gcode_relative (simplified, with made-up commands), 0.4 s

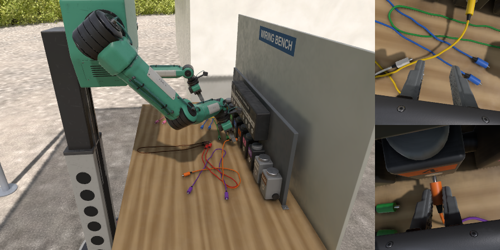R 599 146 56, 43 0 -90, 0 -100 0, 15. L 478 500 143, 42 0 -91, 1 -100 0, 36. Base. Camera 280 -1105 755, 6 90 -44, 100 -7 -2

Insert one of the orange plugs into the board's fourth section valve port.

T1 G91 G1 X19.9 Y-0.1 Z2.8 A0.0 B0.0 C0.0 S0.0
T2 G91 G1 X-0.6 Y-0.1 Z0.3
